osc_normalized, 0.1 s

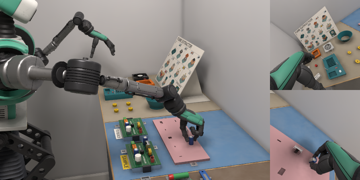R 651 -338 37, -1 0 -100, 99 -16 -1, 5, tips 15 31 124, 16 59 126, 6 44 73, -10 40 65, -21 39 58. L 478 332 233, 0 0 -100, -100 0 0, 96, tips 15 12 123, 21 -106 124, 4 -106 125, -13 -107 122, -28 -104 102. Base. Camera 141 -1266 622, 28 89 -35, 95 -32 -4

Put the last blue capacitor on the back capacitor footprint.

[-0.007, 0.013, 0.049, 0.000, 0.000, 0.000, 1.00, 0.000, 0.007, -0.001, 0.000, 0.000, 0.000, 0.000, 0.001, -0.009, 0.000, 0.000, -0.010, 0.006, 0.000, -0.009, 0.000, 0.000, 0.000, 0.000, 0.000, 0.000, -1.00, 0.000, 0.000, 0.000, 0.000, 0.000, 0.000, 0.000, 0.000, 0.000, 0.000, 0.000, 0.000, 0.000, 0.000, 0.000, 0.000, 0.000, 0.000]
